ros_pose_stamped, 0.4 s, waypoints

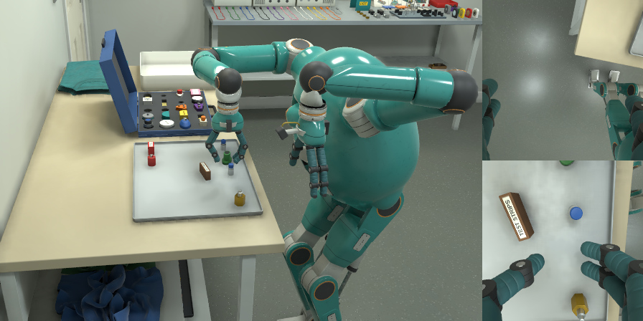R 407 65 86, -1 -1 -100, -98 18 0, 37, tips 0 -28 146, 12 27 147, -12 27 147. L 325 425 212, 1 0 -100, 0 -100 0, 126, tips 0 75 145, 12 -74 147, -12 -74 147. Base. Camera 825 1433 827, -28 -84 -46, -95 30 4
right_pose: {position: {x: 0.4070, y: 0.0652, z: 0.0864}, orientation: {x: 0.642, y: -0.767, z: 0.002, w: 0.005}}
right_gripper: {position: 0.0373}
right_thumb: {thumb_x: 0.0000, thumb_y: -0.0278, thumb_z: 0.1456}
right_index: {index_x: 0.0115, index_y: 0.0265, index_z: 0.1468}
right_middle: {middle_x: -0.0115, middle_y: 0.0268, middle_z: 0.1466}
left_pose: {position: {x: 0.3252, y: 0.4249, z: 0.2116}, orientation: {x: -1.000, y: -0.001, z: -0.004, w: 0.001}}
left_gripper: {position: 0.1261}
left_thumb: {thumb_x: 0.0000, thumb_y: 0.0751, thumb_z: 0.1454}
left_index: {index_x: 0.0115, index_y: -0.0741, index_z: 0.1465}
left_middle: {middle_x: -0.0115, middle_y: -0.0741, middle_z: 0.1465}
base: {forward: 0.0000, left: 0.0000, turn_left: 0.000}

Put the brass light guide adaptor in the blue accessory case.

right_pose: {position: {x: 0.4078, y: 0.1950, z: 0.0734}, orientation: {x: 0.633, y: -0.774, z: 0.002, w: 0.000}}
right_gripper: {position: 0.0370}
right_thumb: {thumb_x: 0.0000, thumb_y: -0.0276, thumb_z: 0.1461}
right_index: {index_x: 0.0115, index_y: 0.0261, index_z: 0.1461}
right_middle: {middle_x: -0.0115, middle_y: 0.0267, middle_z: 0.1467}
left_pose: {position: {x: 0.3254, y: 0.4250, z: 0.2114}, orientation: {x: -1.000, y: -0.001, z: -0.004, w: 0.000}}
